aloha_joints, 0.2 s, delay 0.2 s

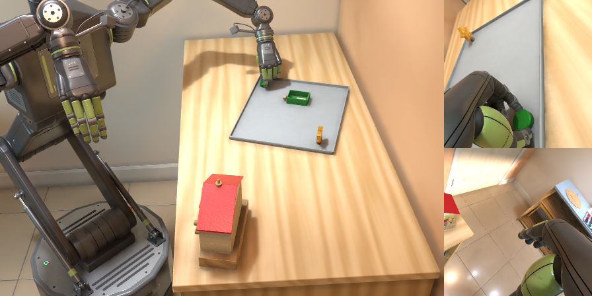R joints 124 38 -88 103 -96 102 -99, 472 -160 360, -1 0 -100, 94 -34 0, 96, tips 15 -12 123, 21 106 124, 4 106 125, -13 107 122, -28 104 102. L joints 56 105 -91 75 153 -55 -96, 262 624 20, 0 0 -100, -81 58 0, 13, tips 15 -27 124, 15 -65 125, 6 -44 72, -10 -40 64, -21 -39 57. Torso joints 325. Base. Camera 1353 -618 1000, -58 54 -61, 71 71 -4
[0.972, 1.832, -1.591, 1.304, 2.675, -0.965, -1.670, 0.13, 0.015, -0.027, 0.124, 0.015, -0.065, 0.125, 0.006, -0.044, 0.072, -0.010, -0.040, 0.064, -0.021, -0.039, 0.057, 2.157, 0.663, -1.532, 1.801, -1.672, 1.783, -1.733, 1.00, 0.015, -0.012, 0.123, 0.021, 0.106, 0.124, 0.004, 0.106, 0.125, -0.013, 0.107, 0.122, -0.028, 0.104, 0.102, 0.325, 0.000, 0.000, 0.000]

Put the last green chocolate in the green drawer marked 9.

[0.965, 1.860, -1.527, 1.325, 2.632, -0.993, -1.608, 0.00, 0.016, -0.041, 0.120, 0.017, -0.052, 0.121, 0.006, -0.044, 0.067, -0.010, -0.040, 0.059, -0.021, -0.039, 0.055, 2.157, 0.663, -1.532, 1.802, -1.672, 1.783, -1.733, 1.00, 0.015, -0.012, 0.123, 0.021, 0.106, 0.124, 0.004, 0.106, 0.125, -0.013, 0.107, 0.122, -0.028, 0.104, 0.102, 0.325, 0.000, 0.000, 0.000]
